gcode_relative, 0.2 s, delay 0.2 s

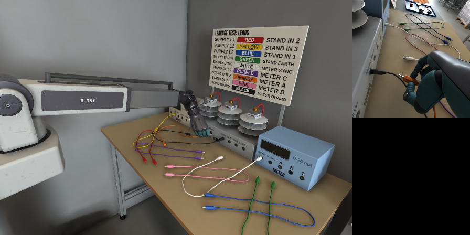R 773 -198 69, 35 -12 -93, -58 -81 -11, 0, tips 17 37 104, 20 59 103, 7 32 70, -8 29 64, -17 31 56. Base. Camera -21 -692 557, 69 62 -38, 67 -74 1

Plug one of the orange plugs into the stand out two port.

G91 G1 X-1.5 Y-37.8 Z-2.7 A0.6 B0.0 C7.9 S0.0
M100 (thumb) 0.0 1.0 -1.1
